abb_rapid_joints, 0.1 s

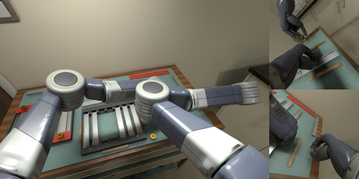R joints -24 80 96 107 -42 -84 -87, 474 -358 944, 0 0 -100, 100 0 0, 9, tips 15 35 124, 24 59 125, 7 60 125, -10 40 66, -21 39 59. L joints -13 84 -106 58 103 -38 -14, 459 -230 894, 0 1 -100, -18 98 1, 0, tips 15 -41 124, 23 -53 126, 6 -53 125, -10 -40 60, -21 -40 54. Torso joints 593. Base. Camera 115 -8 1455, 69 -5 -72, -8 -100 0
T_ROB_R: MoveAbsJ [-23.7,80.4,96.2,106.5,-42.0,-83.7,-86.9], vmax, fine, tool0;
T_ROB_R: g_MoveTo 9.1;
T_ROB_R: Set_thumb [14.5,35.2,124.1];
T_ROB_R: Set_index [23.9,58.9,125.1];
T_ROB_R: Set_middle [6.6,59.7,125.4];
T_ROB_R: Set_ring [-9.9,40.4,66.3];
T_ROB_R: Set_little [-21.5,38.7,59.4];
T_ROB_L: MoveAbsJ [-12.8,84.4,-105.8,57.7,102.5,-37.7,-14.2], vmax, fine, tool0;
T_ROB_L: g_MoveTo 0.0;
T_ROB_L: Set_thumb [14.9,-40.6,124.4];
T_ROB_L: Set_index [23.3,-53.1,125.7];
T_ROB_L: Set_middle [6.5,-53.5,125.1];
T_ROB_L: Set_ring [-9.5,-40.1,59.8];
T_ROB_L: Set_little [-21.2,-40.0,53.9];
Set_torso [592.8];
Set_base [0.0,0.0,0.0];

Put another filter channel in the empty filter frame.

T_ROB_R: MoveAbsJ [-23.8,80.5,96.3,106.6,-42.0,-83.8,-86.9], vmax, fine, tool0;
T_ROB_R: g_MoveTo 9.0;
T_ROB_R: Set_thumb [14.6,35.4,124.1];
T_ROB_R: Set_index [24.0,58.2,125.2];
T_ROB_R: Set_little [-21.3,38.6,59.5];
T_ROB_L: MoveAbsJ [-10.5,87.4,-104.5,61.5,102.2,-39.8,-12.2], vmax, fine, tool0;
T_ROB_L: g_MoveTo 0.3;
T_ROB_L: Set_thumb [16.1,-52.4,119.9];
T_ROB_L: Set_index [22.9,-47.9,123.3];
T_ROB_L: Set_middle [5.6,-49.4,122.8];
T_ROB_L: Set_ring [-9.6,-41.2,57.4];
T_ROB_L: Set_little [-20.9,-40.2,52.4];
Set_base [-0.2,0.2,0.0];
